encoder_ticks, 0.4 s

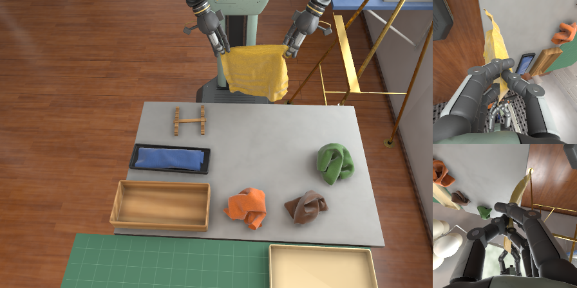R joints 134 41 -103 120 -58 21 -3, 503 -49 1073, 30 42 -86, -94 1 -33, 0, tips 0 2 142, 23 -7 143, 0 14 150, -23 -8 143. L joints 124 62 -90 119 -75 25 -27, 506 193 1073, 31 -42 -85, 94 -1 34, 0, tips 0 3 144, 23 6 143, 0 -11 150, -23 3 145. Torso joints 608. Base. Camera 1422 2 1870, -54 -6 -84, -5 100 -4
3571,2515,879,3410,1388,2285,2012,0,0,2,142,23,-7,143,0,14,150,-23,-8,143,3462,2751,1024,3402,1194,2328,1743,0,0,3,144,23,6,143,0,-11,150,-23,3,145,608,0,0,2048

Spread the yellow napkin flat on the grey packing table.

3571,2515,878,3408,1386,2286,2006,0,0,12,136,23,-7,142,0,-5,143,-23,-8,142,3461,2754,1024,3402,1196,2327,1742,0,0,-12,136,23,5,143,0,7,142,-23,8,143,608,-1,0,2048
